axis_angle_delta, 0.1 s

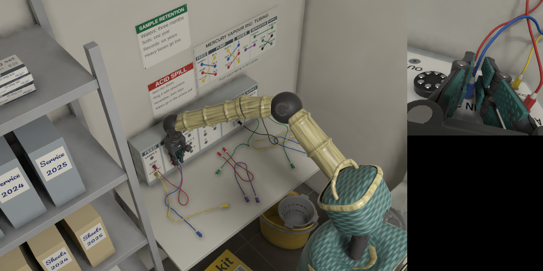R 923 -1 126, 9 0 -100, 7 100 0, 13. Base. Camera -166 687 1539, 56 -44 -71, -67 -74 -7

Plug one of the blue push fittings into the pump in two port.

position: -0.1 0.0 0.0; rotation: 0.05 -0.88 0.48 0.1; gripper: 2.6
base: 0.0 0.0 0.0
